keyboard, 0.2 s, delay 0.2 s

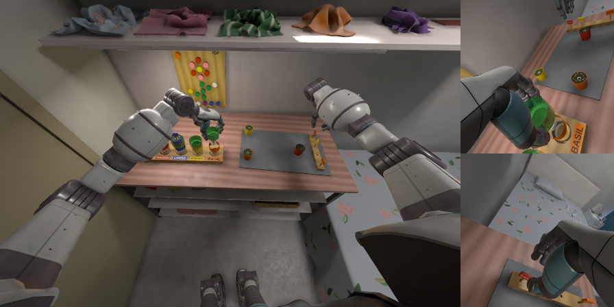R 521 617 673, 0 100 0, 97 0 -23, 37, tips 21 30 153, 34 87 155, 9 87 155. L -90 554 550, -1 100 -1, -70 -1 -71, 57, tips 22 -19 153, 35 -96 155, 9 -96 154. Base. Head -8 53. Camera 745, 0 80 61, 100 0 0

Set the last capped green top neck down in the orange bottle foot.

R> f13 x10 thumb 0 6 0 index 0 -7 0 middle 0 -6 0 L> a1 f11 i1 x14 thumb 0 8 1 index 0 -4 0 middle 0 -3 0
